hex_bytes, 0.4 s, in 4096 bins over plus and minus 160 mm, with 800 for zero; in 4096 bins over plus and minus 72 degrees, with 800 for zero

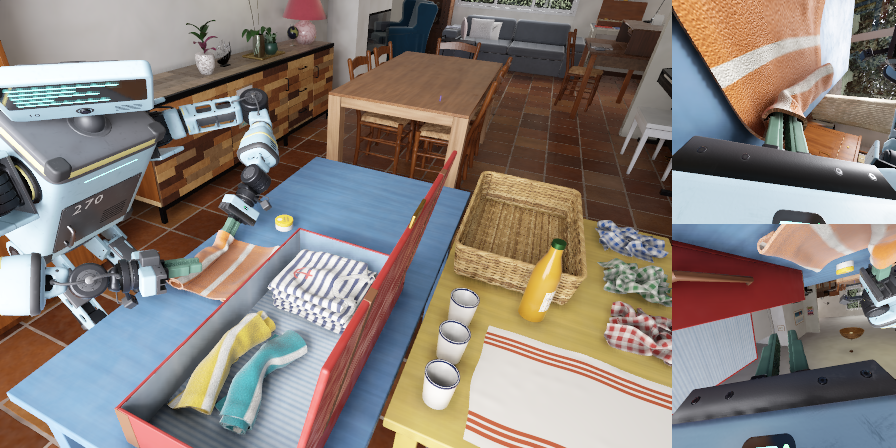R -294 601 744, 83 18 53, -54 5 84, 13. L -295 708 1003, -36 60 -72, -58 -74 -33, 5. Base. Camera 740, 2 54 84, 100 -4 0

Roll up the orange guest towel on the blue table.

77091A7BD77E73531AE1D800800800800800800FFF800800800
